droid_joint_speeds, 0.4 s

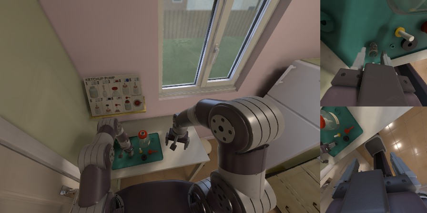R joints -12 -1 19 127 1 35 31, 319 -131 396, 0 1 -100, -33 -94 -1, 94. L joints 3 64 27 76 0 13 -32, 451 213 68, -1 0 -100, -48 -88 0, 46. Torso joints 897. Base. Camera 25 -8 979, 73 -7 -68, -10 -99 0

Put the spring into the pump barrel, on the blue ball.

[0.00, 0.00, 0.00, 0.00, 0.00, 0.00, 0.00, 0.00, 0.00, 0.00, 0.00, 0.00, 0.00, 0.01, -0.01, 1.00, 0.000, 0.000, 0.000, 0.000]
